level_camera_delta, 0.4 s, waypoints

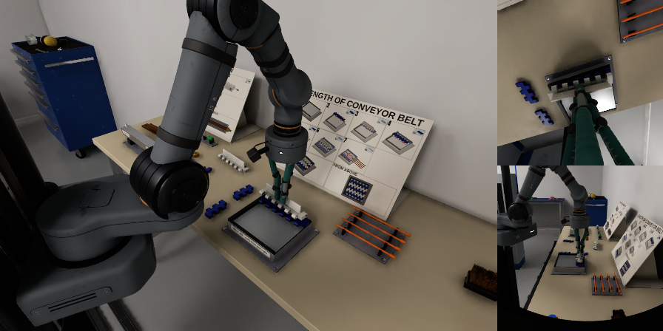R 88 500 608, 0 100 1, 94 0 -34, 9. Base. Camera 589, 0 55 84, 100 1 0

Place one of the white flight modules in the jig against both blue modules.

R484505474500491502491 B500500500
